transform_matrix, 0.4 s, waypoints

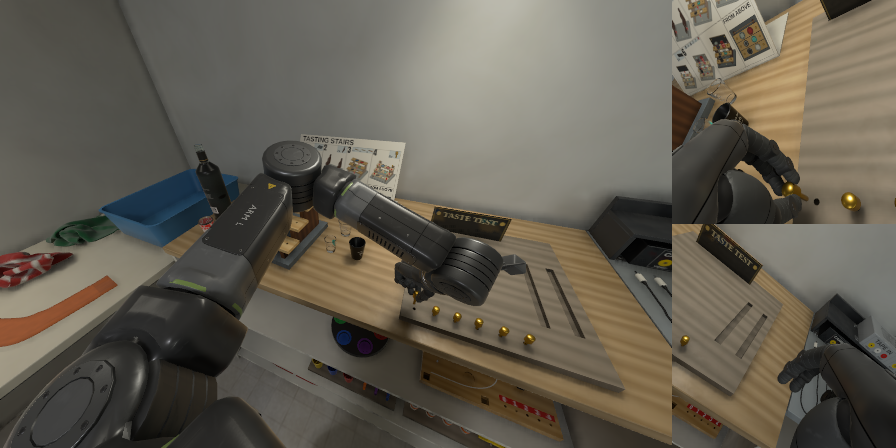R 400 -302 233, 9 2 -100, 96 26 9, 72, tips 15 3 125, 24 90 126, 6 90 125, -10 40 66, -21 39 59. L 440 105 77, 0 0 -100, -70 -71 0, 6, tips 15 -38 124, 23 -59 126, 6 -57 125, -10 -40 61, -21 -40 55. Base. Head 37 34. Camera 85 51 511, 63 50 -59, 60 -80 -3
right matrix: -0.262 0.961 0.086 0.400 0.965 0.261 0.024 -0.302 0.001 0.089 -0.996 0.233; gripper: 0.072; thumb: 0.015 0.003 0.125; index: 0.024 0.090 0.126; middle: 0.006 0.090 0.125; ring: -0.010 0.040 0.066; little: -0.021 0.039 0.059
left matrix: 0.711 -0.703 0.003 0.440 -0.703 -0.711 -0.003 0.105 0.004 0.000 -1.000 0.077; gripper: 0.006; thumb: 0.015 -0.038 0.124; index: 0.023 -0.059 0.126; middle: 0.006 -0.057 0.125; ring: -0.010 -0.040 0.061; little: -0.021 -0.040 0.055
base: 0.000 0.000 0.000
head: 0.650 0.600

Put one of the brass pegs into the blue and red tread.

right matrix: -0.262 0.961 0.086 0.400 0.965 0.261 0.025 -0.301 0.001 0.089 -0.996 0.233; ring: -0.010 0.041 0.065; little: -0.022 0.039 0.059
left matrix: 0.761 -0.649 0.003 0.447 -0.649 -0.761 -0.001 0.186 0.003 -0.001 -1.000 0.098; gripper: 0.000; thumb: 0.016 -0.050 0.120; index: 0.022 -0.051 0.123; middle: 0.006 -0.051 0.122; ring: -0.010 -0.041 0.057; little: -0.021 -0.040 0.053
